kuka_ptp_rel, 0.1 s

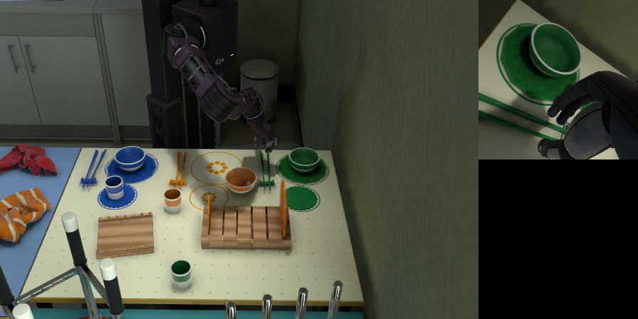R joints 82 27 -127 132 29 -69 101, 317 -26 103, -20 -9 -98, 89 41 -22, 24, tips 12 21 104, 20 57 105, 5 58 105, -8 34 55, -18 33 50. Torso joints 722. Base. Camera 1206 -1208 1177, -51 61 -61, 76 65 1

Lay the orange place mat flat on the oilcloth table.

PTP_REL {A1 -0.03, A2 -0.08, A3 0.02, A4 0.07, A5 -0.01, A6 -0.15, A7 0.08}
GRIP(24.2)
SET_base({forward -21.0, left -18.1, turn_left -0.04})
